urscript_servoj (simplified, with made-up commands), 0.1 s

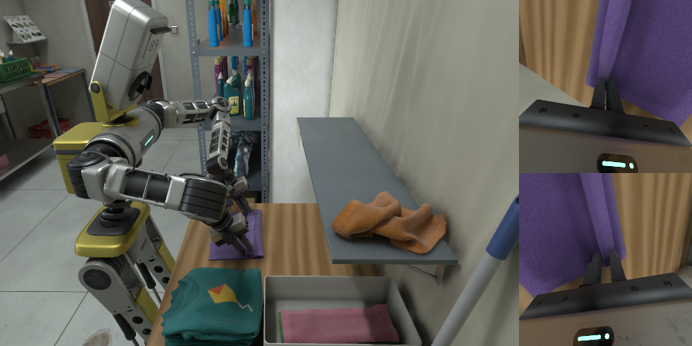R joints 92 23 -129 123 -146 63 28, 391 -64 857, 50 12 -86, 86 4 51, 16. L joints 84 48 -122 130 -153 66 15, 382 163 856, 50 -6 -86, -86 -4 -50, 5. Torso joints 444. Base. Camera 462 -931 1559, -3 89 -45, 100 3 -1
right: servoj([1.6072, 0.4083, -2.2439, 2.1386, -2.5474, 1.1014, 0.4950])
right: rq_move(218)
left: servoj([1.4603, 0.8403, -2.1356, 2.2726, -2.6630, 1.1508, 0.2613])
left: rq_move(244)
set_torso([0.444])
set_base([0.000, 0.000, 0.0000])

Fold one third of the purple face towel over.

right: servoj([1.5997, 0.4093, -2.2441, 2.1622, -2.5588, 1.1230, 0.5099])
left: servoj([1.4511, 0.8470, -2.1376, 2.3000, -2.6789, 1.1717, 0.2734])
left: rq_move(231)
set_base([0.000, 0.000, 0.0002])
